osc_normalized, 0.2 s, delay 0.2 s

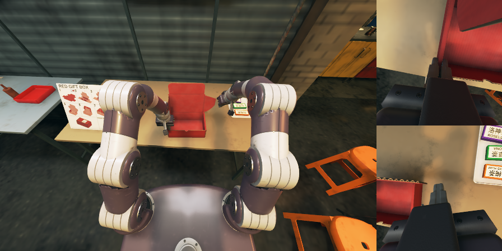R 615 -205 165, 49 13 -86, 24 -97 -1, 0. L 495 126 81, 22 0 -98, 0 -100 0, 9. Base. Head 0 51. Camera 19 -1 706, 62 0 -78, 0 -100 0

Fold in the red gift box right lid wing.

[-0.117, 0.076, 0.005, 0.000, 0.000, 0.000, 1.00, 0.000, 0.000, 0.000, 0.000, 0.000, 0.000, 1.00, 0.000, 0.000, 0.000, 0.000, 0.000]
